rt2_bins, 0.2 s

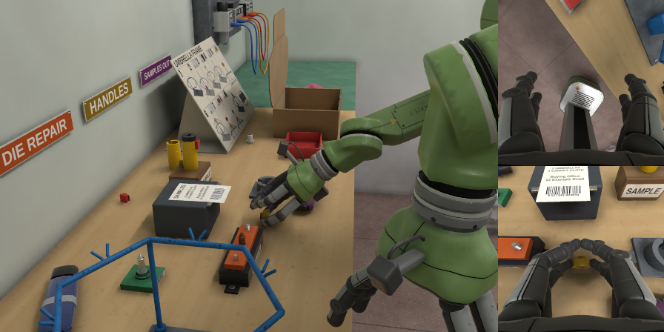R 443 -268 32, 71 -28 -64, -37 -93 0, 0, tips 19 -6 146, 18 7 146, -18 21 147, -18 -20 147. L 437 297 179, 9 -3 -100, 44 -89 7, 126, tips 18 74 147, 18 -74 147, -18 -74 147, -18 74 147. Base. Camera 647 602 522, -18 -90 -40, -98 21 -3

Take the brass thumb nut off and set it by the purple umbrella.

0 128 129 129 128 128 128 255 128 128 128 128 129 128 128 128 128 128 128 128 128 128 128 128 128 128 0 128 128 128 128 128 128 128 128 128 128 128 128 128 128 128
